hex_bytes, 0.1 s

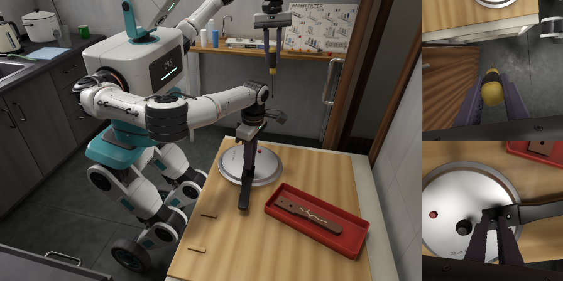R 110 616 707, 0 100 0, -52 0 -85, 15. L 224 392 1044, 8 99 -12, -96 11 26, 29. Base. Camera 686, -2 59 81, 100 3 0

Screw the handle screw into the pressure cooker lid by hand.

7F9801814800800800E2E800800800800800800FF7800800800
